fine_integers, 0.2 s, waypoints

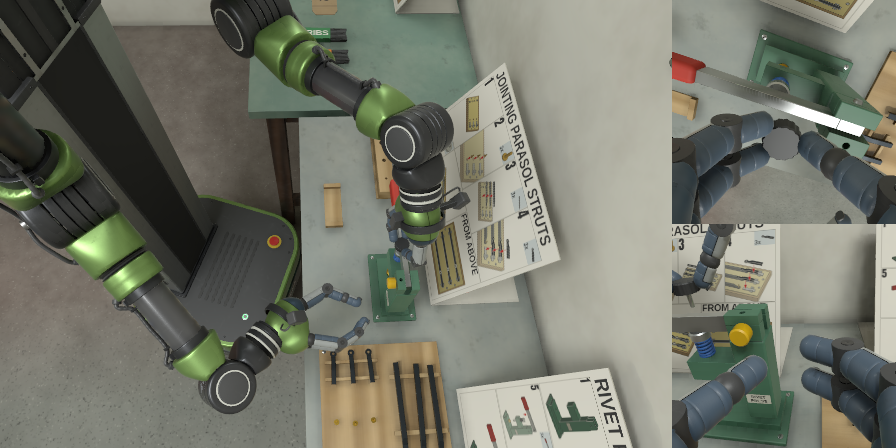R 476 -191 177, 86 49 -17, 50 -87 0, 20, tips 0 -19 145, 12 18 146, -12 18 146. L 522 -58 217, -2 2 -100, 55 -83 -3, 16, tips 0 17 145, 12 -15 146, -12 -16 147. Base. Camera 469 -384 927, -9 41 -91, 96 29 4
47603,-19096,17677,-21024,-5605,-17781,2046,0,-1935,14511,1152,1839,14610,-1151,1801,14628,52198,-5824,21696,-29830,-8953,175,1587,0,1741,14513,1151,-1516,14644,-1152,-1596,14677,0,0,0

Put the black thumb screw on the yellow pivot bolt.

47598,-19096,17672,-21016,-5609,-17781,2103,0,-2016,14548,1152,1850,14606,-1151,1812,14623,53434,-10251,21624,-29286,-10758,112,100,0,795,14193,1151,-851,14401,-1152,-814,14392,2,0,-2
